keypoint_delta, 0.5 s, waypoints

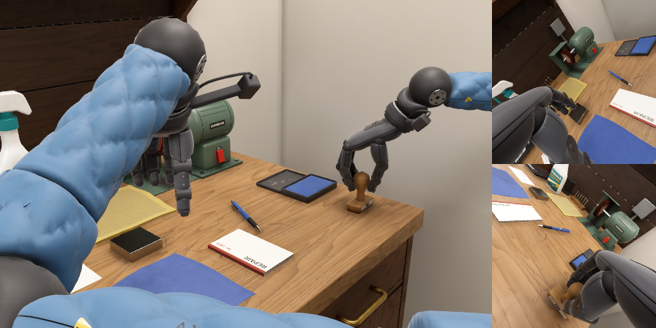R 220 370 848, 0 100 0, -92 0 40, 20, tips 17 28 124, 25 63 125, 6 64 125, -13 56 121. L -105 258 584, 0 100 1, 40 1 -91, 88, tips 17 5 123, 28 -99 125, 6 -100 125, -17 -100 121. Camera 424, -1 36 93, 100 2 0

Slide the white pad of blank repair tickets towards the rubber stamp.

R486400527548499479451499521t500474500i503528500m500527500r496536500 L552546537449500487553499514t500501500i500500500m500500500r500500500
